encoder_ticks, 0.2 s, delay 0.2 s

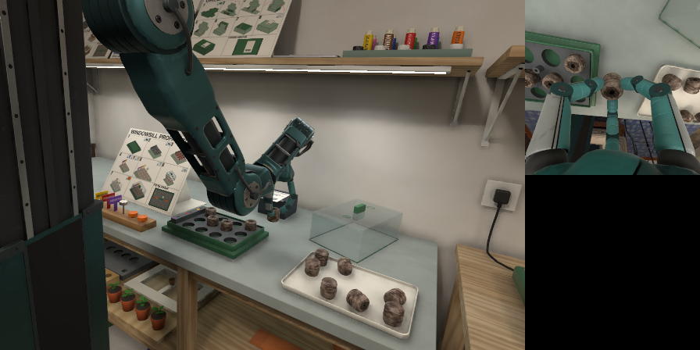R joints -61 30 91 39 -104 122, 250 437 118, 1 -1 -100, 70 -71 1, 29, tips 0 -23 151, 19 11 151, -20 12 151. Torso joints 727. Base. Camera 289 -395 421, -9 97 -24, 99 12 7
1358,2392,3081,2493,861,3433,29,0,-23,151,19,11,151,-20,12,151,727,0,0,2048

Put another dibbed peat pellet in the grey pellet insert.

1229,2431,2989,2501,889,3383,15,0,-17,149,11,6,147,-11,6,147,727,0,0,2048
